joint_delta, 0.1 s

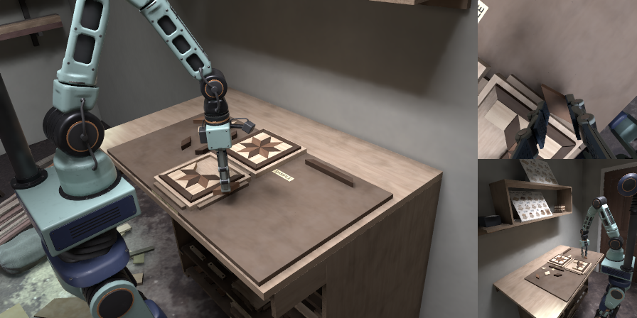R joints -3 20 -22 134 14 29 6, 351 -104 87, -1 -1 -100, -58 -81 2, 30. Torso joints 439. Base. Camera -188 -957 736, 49 71 -50, 78 -61 -10

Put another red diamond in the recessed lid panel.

R400510503487514502641490 B500500500
